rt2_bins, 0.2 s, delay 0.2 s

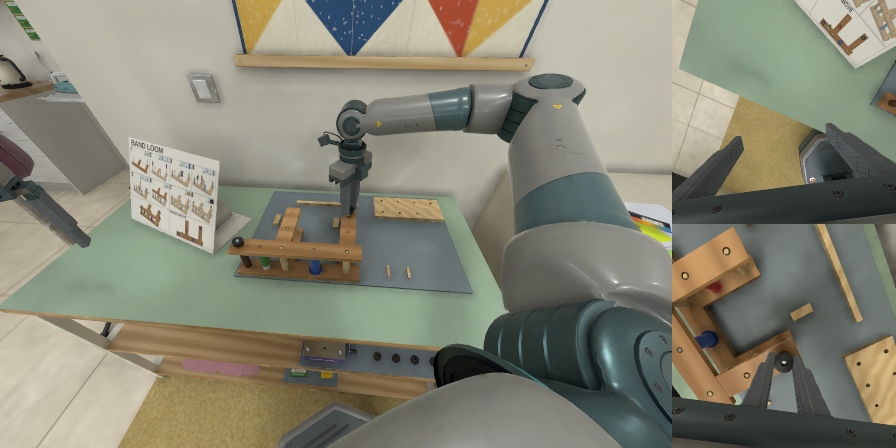R 575 -323 147, 0 0 -100, 37 -93 0, 27. L 632 336 252, 0 0 -100, 0 -100 0, 128. Base. Head -28 43. Camera 126 -39 583, 64 -34 -69, -47 -88 0

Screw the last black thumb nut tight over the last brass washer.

0 128 128 127 128 128 128 167 128 128 128 128 128 128 0 128 128 128 128 128
